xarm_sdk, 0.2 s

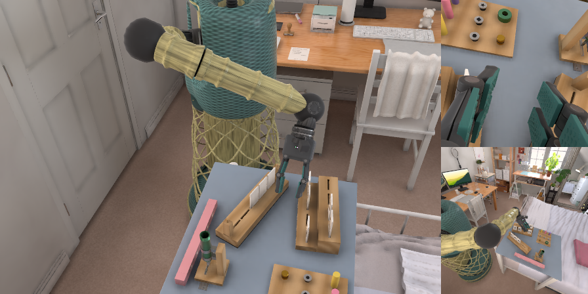R 781 65 1004, 57 -32 -76, -48 -88 1, 44. Camera 1559 -167 1839, -76 4 -64, 10 99 -5
arm.set_servo_cartesian([781.2, 64.6, 1003.8, 179.3, -40.8, -28.2])
arm.set_gripper_position(334)

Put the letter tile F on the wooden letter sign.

arm.set_servo_cartesian([812.2, 105.2, 1005.6, 179.6, -41.8, -21.9])
